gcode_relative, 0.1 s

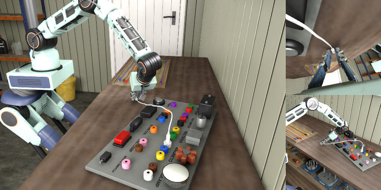R 499 -103 24, -24 63 -74, -93 -36 0, 19. Base. Camera 614 -1035 446, -8 91 -40, 100 9 0

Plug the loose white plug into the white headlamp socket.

G91 G1 X0.0 Y0.0 Z0.0 A0.0 B0.0 C0.0 S0.0
